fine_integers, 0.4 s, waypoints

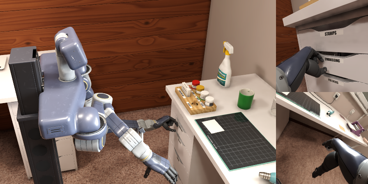R 346 -247 277, 3 1 -100, 92 -39 2, 96, tips 15 -12 123, 21 106 124, 4 106 125, -13 107 122, -28 104 102. L 636 310 47, 74 -20 -64, -62 -57 -54, 10, tips 14 -29 125, 15 -65 125, 6 -43 74, -10 -40 66, -22 -39 59. Base. Camera 36 -1090 1254, 21 82 -53, 97 -25 0
34610,-24694,27707,26146,17297,460,9600,1494,-1202,12307,2112,10563,12425,394,10632,12533,-1255,10667,12163,-2815,10435,10223,63587,31029,4722,-23096,13255,-12059,1024,1441,-2871,12451,1500,-6462,12516,644,-4329,7430,-984,-3991,6601,-2170,-3935,5925,0,0,0

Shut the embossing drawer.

34679,-24700,27663,26163,17305,453,9600,1492,-1200,12307,2112,10562,12425,393,10631,12533,-1256,10666,12164,-2816,10434,10224,64015,30826,4591,-23091,13325,-12048,1054,1446,-2881,12452,1459,-6591,12631,629,-4350,7441,-990,-4008,6606,-2137,-3951,5981,4,-2,-4
